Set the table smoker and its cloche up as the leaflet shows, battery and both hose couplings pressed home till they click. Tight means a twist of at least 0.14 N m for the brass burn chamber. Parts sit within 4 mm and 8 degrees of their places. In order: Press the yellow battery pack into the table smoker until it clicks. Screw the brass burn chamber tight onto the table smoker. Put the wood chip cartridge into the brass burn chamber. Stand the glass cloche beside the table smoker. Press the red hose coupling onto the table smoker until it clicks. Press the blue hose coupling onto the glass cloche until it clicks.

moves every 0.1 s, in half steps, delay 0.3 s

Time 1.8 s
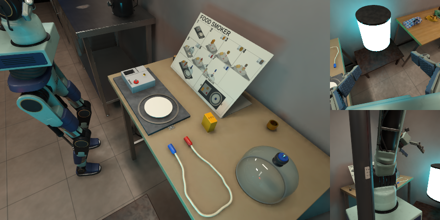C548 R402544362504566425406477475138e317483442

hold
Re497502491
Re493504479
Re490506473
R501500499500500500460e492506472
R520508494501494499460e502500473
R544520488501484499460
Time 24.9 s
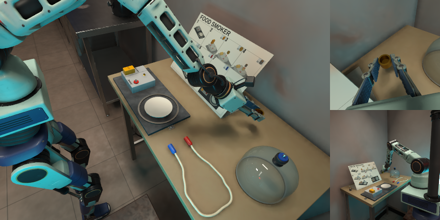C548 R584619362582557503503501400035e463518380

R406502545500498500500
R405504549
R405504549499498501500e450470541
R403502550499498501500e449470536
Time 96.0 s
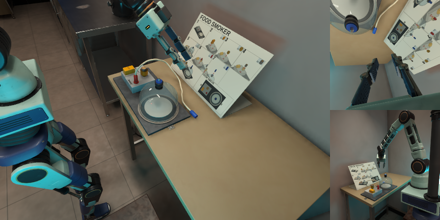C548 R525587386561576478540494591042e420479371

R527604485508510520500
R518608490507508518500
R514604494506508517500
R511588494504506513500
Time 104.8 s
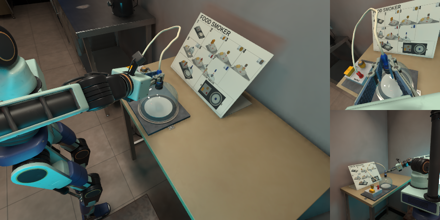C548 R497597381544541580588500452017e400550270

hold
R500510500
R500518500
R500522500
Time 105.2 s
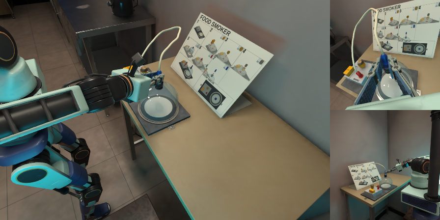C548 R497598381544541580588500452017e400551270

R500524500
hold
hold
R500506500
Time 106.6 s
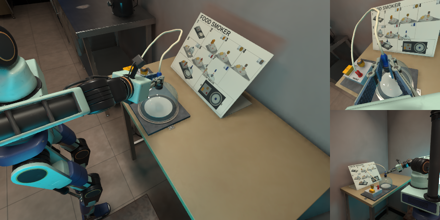C548 R497600381544542580588500452017e401551270

hold
hold
hold
hold
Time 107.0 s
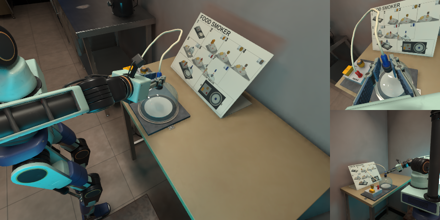C548 R497599381545542579587500451041e401550270

R494496489
R483490472
R476484459
R472480455e441514497
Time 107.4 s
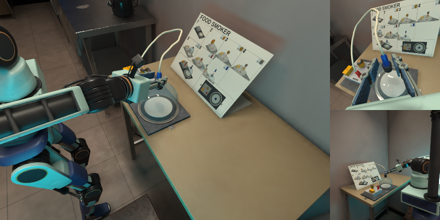C548 R497599380544542579587500451042e399551270

R468470470496496501500e449488500
R458454497491492503500
R453446529487490504500e487442510
R453444558483490506500e513420518
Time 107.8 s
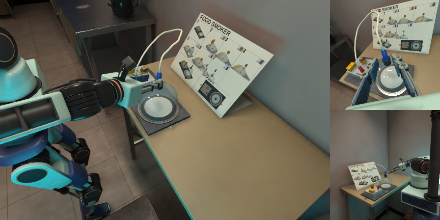C548 R491594372544543579588499452042e387552269

R454452579482488507500e532398527
R454468590483486506500e546404533
R455482594483486506500e558416539
R457494596484488507500e565412551
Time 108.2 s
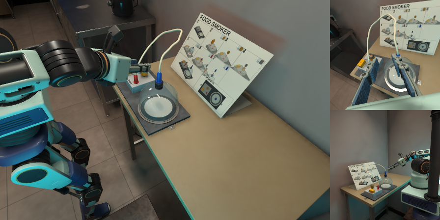C548 R480583382536554576591497459042e388533273

R460508596484488507500e567406566
R460518596483488506500e573402583
R463532593482486507500e580416593
R467548586482486507500e588432601
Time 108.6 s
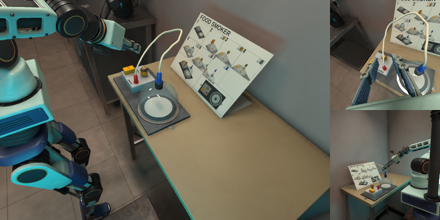C548 R471582403526566570594497467042e402512285

R477566576482486507500
R485582562480486506500
R491588548480488506500
R494586537483490506500
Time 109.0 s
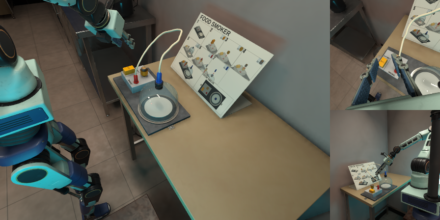C548 R463592421516577562597498478042e421495308

R500572525487492504500
R501558518489494503500
R501538510493496501500
R500516503
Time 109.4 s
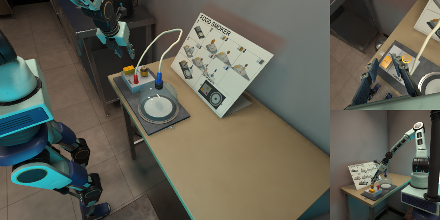C548 R462610430507585552599500486042e437492331

hold
hold
hold
hold
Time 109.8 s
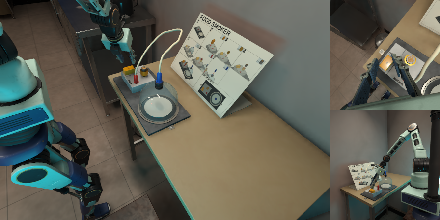C548 R462615431506587550599500488042e440492336

R501516501500500500465
R500528503
R500530506
R501522504
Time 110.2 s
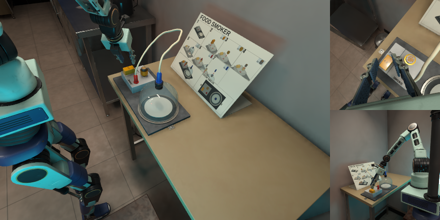C548 R462616431506587550599500488040e441492338

R501516501
R500514500
R499512501
R500514503
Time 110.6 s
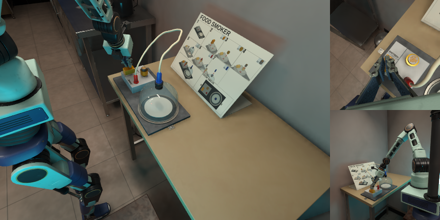C548 R462622432506587550599500488004e443493344

R500518503
R503522503
R503524503
hold
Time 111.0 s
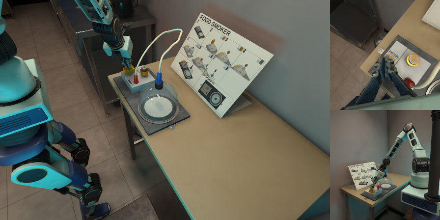C548 R462622432507586550599499488002e443492346

hold
R501508501
R501490499
R501468493
R499448490e475494446
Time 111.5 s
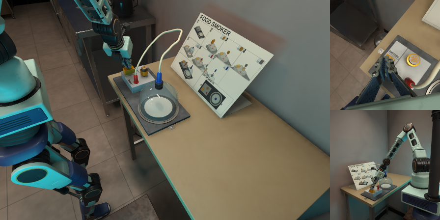C548 R462622432506586550599500488002e443493345

R497446486
R499468490
R501490496
hold
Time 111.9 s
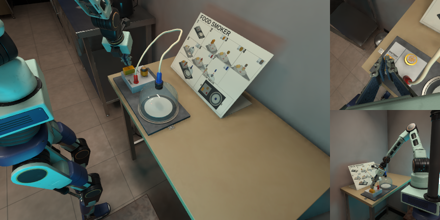C548 R462615431506587549599500488004e439492335

hold
R492472500500500500540
R482442498500500500540
R468422493500500500540
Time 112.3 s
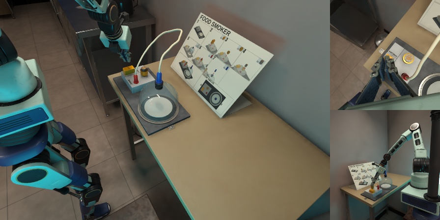C548 R462612430506587550599500488004e438492333

R459414490500500500540
R451414487500500500533
R445420484e458518429
R448428484e471528433
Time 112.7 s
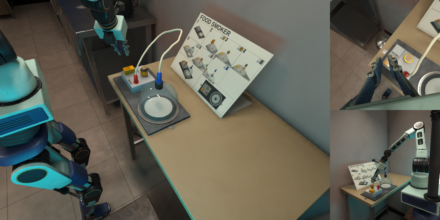C548 R457599429507587549599499488033e427490323

R461444486e486528449
R477470494e499520470
R493490499e506510489
Re506504497
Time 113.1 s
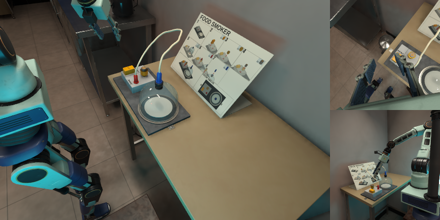C548 R446582425508587549599498487059e419493310

hold
hold
hold
R499502501
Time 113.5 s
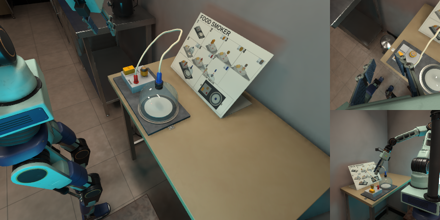C548 R444579425507587549599499488059e419495308

hold
hold
hold
hold
hold
